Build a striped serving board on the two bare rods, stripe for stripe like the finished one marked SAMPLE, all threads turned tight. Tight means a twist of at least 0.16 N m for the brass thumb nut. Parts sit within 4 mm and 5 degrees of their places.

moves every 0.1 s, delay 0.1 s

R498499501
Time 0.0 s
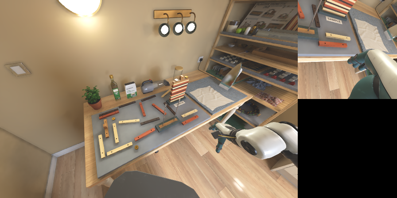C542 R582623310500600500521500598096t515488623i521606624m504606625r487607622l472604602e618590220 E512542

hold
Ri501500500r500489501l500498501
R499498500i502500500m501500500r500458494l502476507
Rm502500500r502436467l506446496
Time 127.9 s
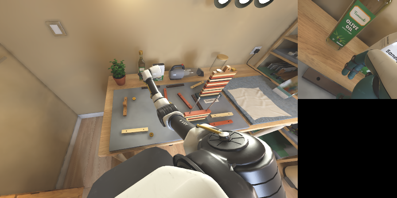C551 R504648416500600500485500599035t515522624i524571625m507572625r490540566l478540559e525609313 E471549

hold
hold
hold
R499497498
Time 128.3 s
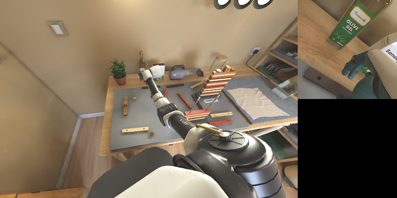C551 R505648417500600500485500599035t515522624i524571625m507572625r490540566l478540559e525608315 E471549

hold
hold
hold
R497503498i500501500
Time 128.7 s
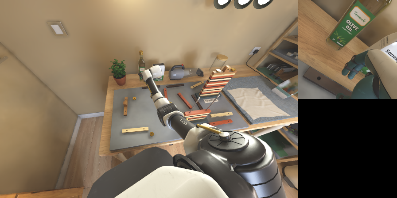C551 R505648417500600500485500599035t515522624i524571625m507572625r490540566l478540559e525608315 E471549

R495508498500499500500i499500500m500499500
R495515498
R497517499
R499515499
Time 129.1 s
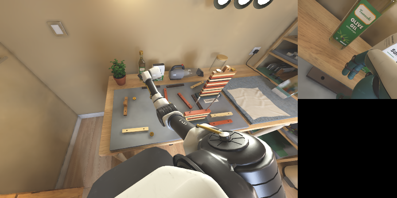C551 R503653416500600500485500599035t515522624i523572625m507571625r490540566l478540559e524608314 E471549

R500511498t500505500i500495500m500495500
R500506498t500510500i500490500
R500503498m500495500
R500500499t500503500i500496500m500495500
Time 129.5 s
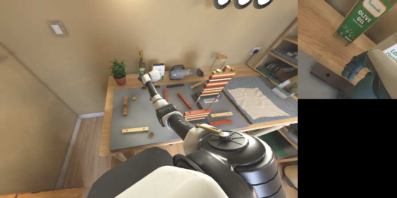C551 R503657416500600500485500599024t515527624i523565625m507567625r490540566l478540559e524608314 E471549

R500500499t500499500i500501500m500495500
Rt501506498i500497499m500498499r500500499
Rt501514496i499493498m499496498r500500497l501500498
R500499498t502522493i499490497m499494496
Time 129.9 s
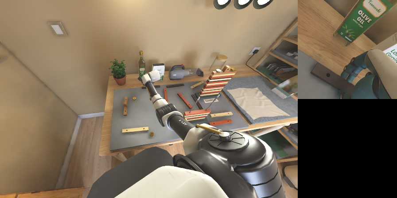C551 R503657417500600500485500599020t515528624i523563625m507563625r490540566l478540559e524608314 E471549

Rt502519494m499493497r500500497l501500497
Ri499490497m500492497r500500497
Rl500500498
Rr500500497l500500498
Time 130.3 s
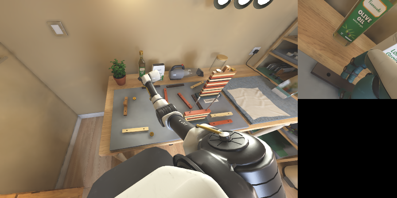C551 R503657416500600500485500599017t515531623i524563625m506563624r490540562l479540556e524609314 E471549

Rr500500497l500500498
hold
R500496499i498489497r500501498l500501498
R500487499
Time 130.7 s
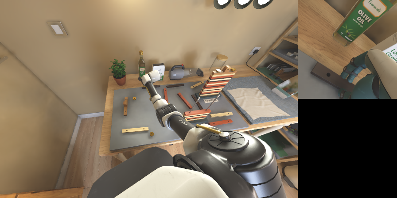C551 R503657416500600500485500599017t515531623i524563625m507563624r491540559l479540554e524609314 E471549

R500473498
R501455495r499501498l500501499
R504442489500501500500
R509437479500502500500
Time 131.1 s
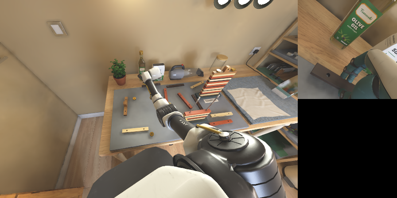C551 R504643415500600501485499599017t515531623i523562625m507563624r490541557l478541552e526609314 E471549

R513440467500502500500r500502499l500500499
R517449455499503500500
R520456447499504500500
R522465441499504500500
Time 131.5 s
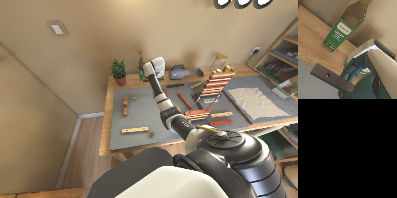C551 R509625403500600501488499599017t515531623i523562625m507563624r490543556l478542551e533614309 E471549

R524472439499503500500
R529475440
R533477448499499500500
R532478465499497499500
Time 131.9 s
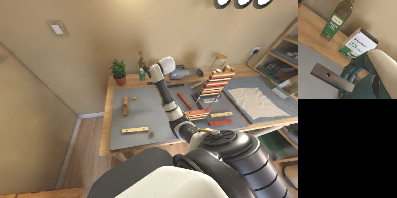C550 R519614381499600501492499600017t515531623i523562625m507563624r490543556l478541551e551619302 E471549

R528480481499495499500
R523481492499495500500
R521479498499494500500
R520473506499493500500
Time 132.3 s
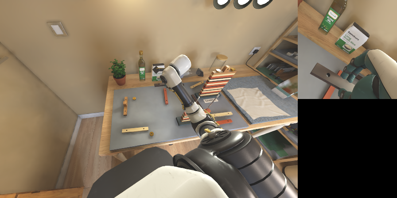C551 R530607374500600501486499599017t515531623i523562625m507563624r490543556l478541551e579606302 E471549

R521468514499492500500
R519464521499492501500
R514462527500492501500
R508461532501493501500
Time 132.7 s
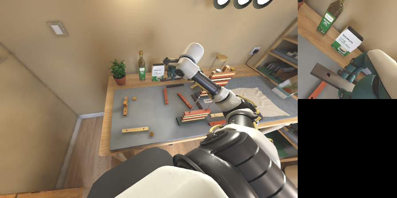C550 R538596379501600500476500597017t515531623i523562625m507563624r490543556l478541551e595582306 E471549

R502467529500494501500
R500475523500496500500
R499484513
R499492504501499499500
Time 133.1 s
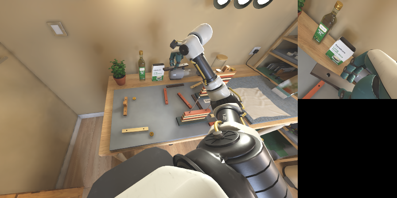C551 R540584389499600500469500595017t515531623i523562625m507563624r490543556l478541551e580588316 E471549

hold
R500498498
hold
hold
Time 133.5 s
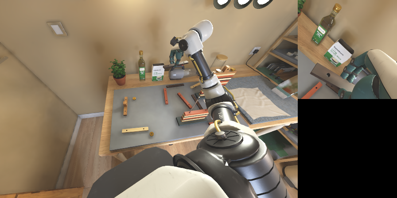C551 R540584390500600500468500595017t515531623i523562625m507563624r490543556l478541551e579589316 E471549

hold
R498498499t503517495i498488496m499493498
hold
R498498499
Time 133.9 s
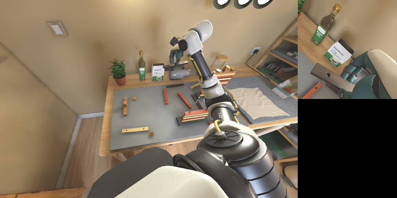C551 R539584390500600500468500595017t515530624i523562625m506563625r490543556l478541551e579589316 E471549

hold
hold
hold
B497501499
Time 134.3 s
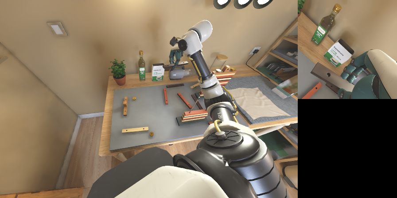C551 R539584390500600501468500595017t515530624i523562625m506563625r490543556l478541551e579589316 E471549

B488503494
B474506486
B459510479
B448514473
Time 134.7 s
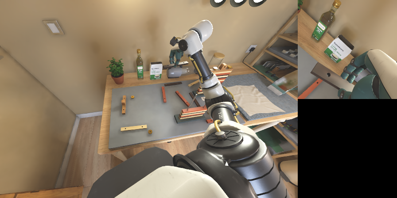C551 R540584389500600500468500595017t515530624i523562625m506563625r490543556l478541551e581588313 E471549

B442515470
B441515469
B443515470
B452513474
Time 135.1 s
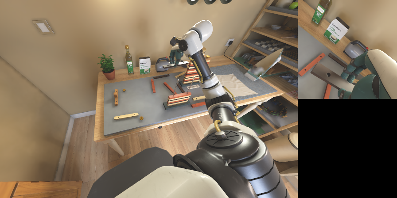C550 R539583390500600501468499595017t515530624i523562625m506563625r490543556l478541551e578589318 E471549

B462510480
B476507487
B489503494
hold
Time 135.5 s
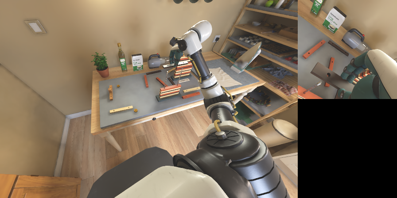C550 R539583391500600501468499595017t515530624i523562625m506563625r490543556l478541551e577590319 E471549

hold
hold
hold
R500496495500500500500t501518494m500494497
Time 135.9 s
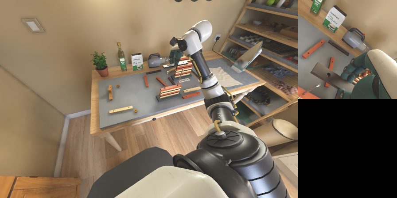C551 R539584390500600500468500595017t515530624i523562625m506563625r490543556l478541551e579589316 E471549

hold
hold
hold
R501505496501502499500
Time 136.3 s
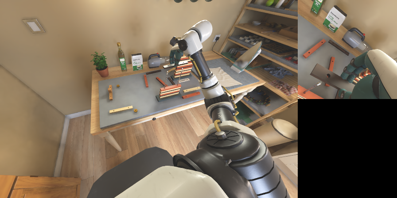C551 R539584390500600500468500595017t514530624i523562625m506563625r490543556l478541551e579589317 E471549

R502510493503504499500
R502512493
R501510495
R499508498t504518495
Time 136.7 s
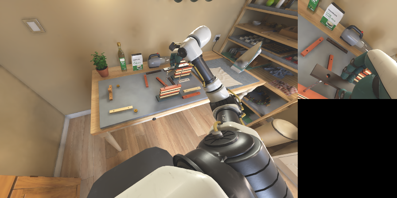C550 R540588389501600503472498596017t514530624i523562625m506563625r490543556l478541551e585588312 E471549

R498507499
R498506500
R499505499
R499502499
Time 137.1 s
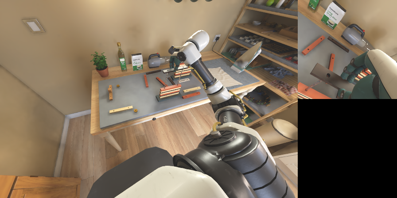C551 R540592389501600503472498596017t515530624i523562625m506563625r490543556l478541551e587589310 E471549

R499500499
hold
hold
R499498500498500500500
R499502501496499500500
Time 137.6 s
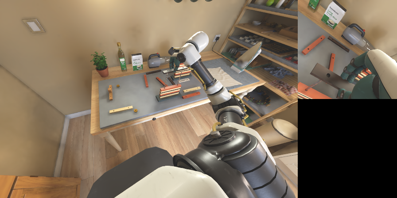C551 R540592389501600502472498596017t515530624i523562625m506563625r490543556l478541551e586589311 E471549

R499518501496499500500
R499533500
R499528499
R500512498
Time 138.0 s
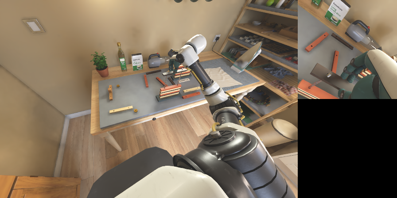C551 R540601389501600498471502596017t515530624i523562625m506563624r490543556l478541551e585593308 E471549

hold
R499498499
hold
hold
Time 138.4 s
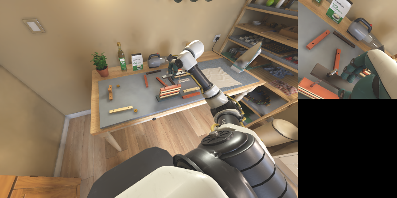C551 R540602389501600498471502596017t515530624i523562625m506563624r490543556l478541551e585593308 E471549

R500508498500500502500
R500520497500500503500
R500529497
R499531498501500501500
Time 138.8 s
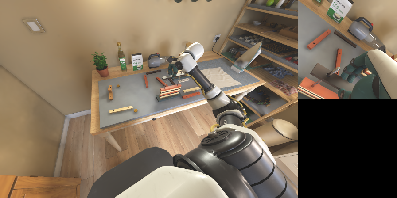C551 R540607389498600498471501596017t515530624i523562625m506563624r490543556l478541551e589593305 E471549

R499532499
R499532499
R499530499
R499526499
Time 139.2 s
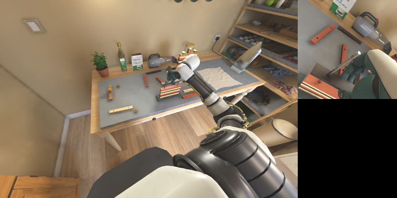C551 R540620388498600499471501596017t515530624i523562625m506563624r490543556l478541551e588599300 E471549

R499520499t502518494i499488495m500495498
R499514499t502514496i499491497m500496499
Rt501505499i499497499m500499500
Rt500499500i499501500m500501500
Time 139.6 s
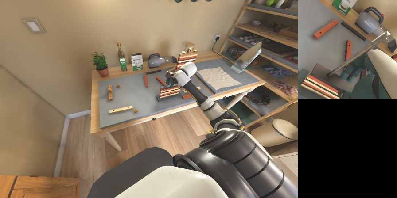C551 R540628388498600499471501596017t514530624i523562625m506563625r490543556l478541551e586603298 E471549

Rt500497500i500503500m500503500
Rt500495500i500505500m500505500
Rt501494500i500507500m500506500r500498504l500499504
Rt501496500m500504500r500499504l500499503
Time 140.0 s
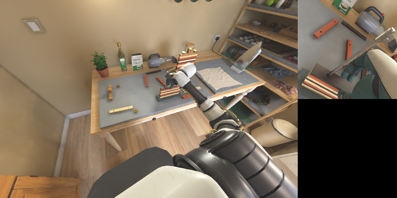C551 R540628389498600499471500596026t514526624i523566625m506567625r490543556l478541551e586603298 E471549

Ri501503500r500498507l501498506
Rl500500503
Rr500500504l500500503
Rr500500502l500500502
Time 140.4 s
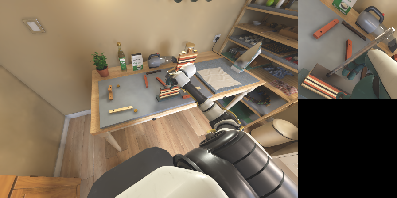C551 R540628388498600499471500596032t515523624i524570625m506570625r490541563l478540557e586603298 E471549

Rr500500502
hold
Rr500500502l501500501
R499492499t500499500i500502500m500502500
R499480499
R499460500i500501500l500499501
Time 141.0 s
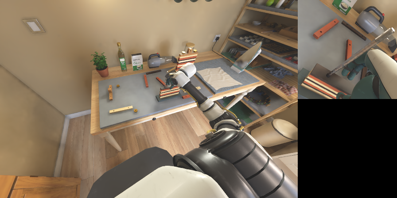C551 R540627388498600499471501596033t515523624i524571625m506571625r490541566l479540559e587602299 E471549

R500441500t500499500
R500429499
R499425498
R499431499
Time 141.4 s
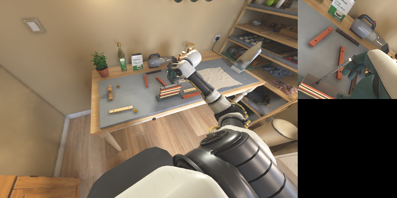C551 R540605389498600499471500596035t515522624i524572625m506572625r490541566l479539560e590590307 E471549

R499444499
R498461507500501500500
R495476519500504500500
R487493531500509500500
